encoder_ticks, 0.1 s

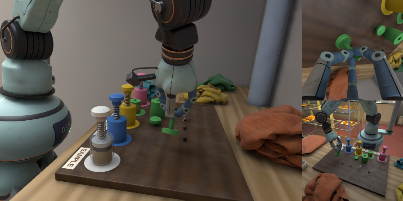R joints 38 32 92 27 66 -125, 437 -233 120, 7 39 -92, 29 87 39, 3, tips 0 -6 143, 10 4 145, -11 5 146. Torso joints 294. Base. Camera 368 -687 297, 3 95 -31, 100 -2 4
2479,2410,3089,2358,2795,629,3,0,-6,143,10,4,145,-11,5,146,294,0,0,2048

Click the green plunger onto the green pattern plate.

2512,2447,3063,2425,2868,546,0,0,-4,142,-2,3,139,2,2,140,294,0,0,2048
